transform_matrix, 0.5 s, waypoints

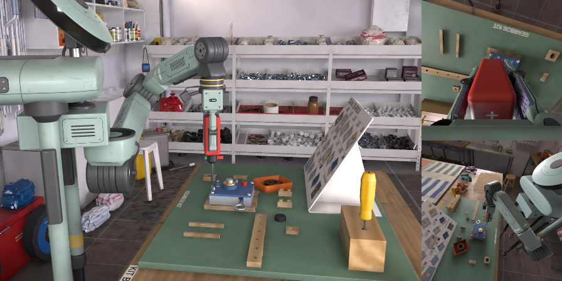R 497 21 205, 0 0 -100, 11 99 0, 42. Base. Camera 269 -1188 502, 18 96 -23, 98 -18 -1
matrix: -0.994 0.114 0.002 0.497 0.114 0.994 0.003 0.021 -0.002 0.003 -1.000 0.205; gripper: 0.042
base: 0.000 0.000 0.000

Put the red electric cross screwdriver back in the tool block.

matrix: -0.999 0.043 -0.003 0.501 0.043 0.999 0.005 0.016 0.003 0.005 -1.000 0.230; gripper: 0.032
